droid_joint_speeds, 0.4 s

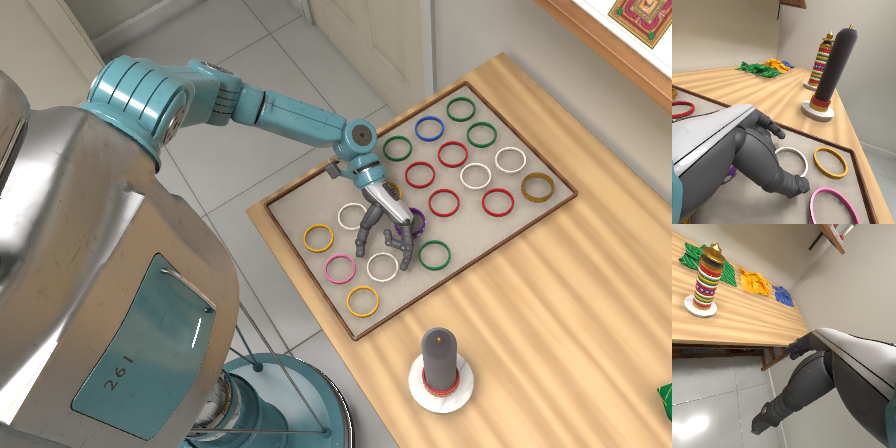R joints 42 48 -26 103 49 -81 20, 526 -316 306, 0 0 -100, 99 15 0, 96, tips 15 -12 123, 21 106 124, 4 106 125. L joints -24 37 7 75 122 -53 -46, 267 347 36, 2 -80 -60, -100 -2 0, 47, tips 15 -4 124, 15 -88 126, 6 -44 74. Torso joints 437. Base. Camera 536 -84 1119, -31 38 -87, 91 38 -15

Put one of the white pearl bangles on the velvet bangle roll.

[0.00, 0.00, 0.00, 0.00, 0.00, 0.00, 0.00, 0.00, 0.000, 0.000, 0.000, 0.000, 0.000, 0.000, 0.000, 0.000, 0.000, 0.16, -0.08, -0.05, -0.27, -0.02, -0.09, -0.15, 0.51, 0.000, 0.000, 0.000, 0.000, 0.000, 0.000, 0.000, 0.000, 0.000, 0.000, 0.000, 0.000, 0.000]
